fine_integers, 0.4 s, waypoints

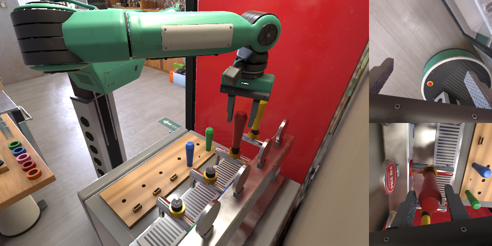R 698 -190 1152, -1 -1 -100, -100 -3 1, 43. L 245 482 832, 1 -1 -100, 48 -88 1, 110. Base. Camera 780 -648 1431, -39 74 -55, 88 47 -1
69842,-18984,115188,22478,-21820,25,4314,24507,48150,83170,30338,7780,76,11000,0,0,0

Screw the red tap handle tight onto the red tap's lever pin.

69842,-18984,115188,29730,-9816,-83,4313,24537,48092,83224,30339,7780,79,11000,-29,10,-3
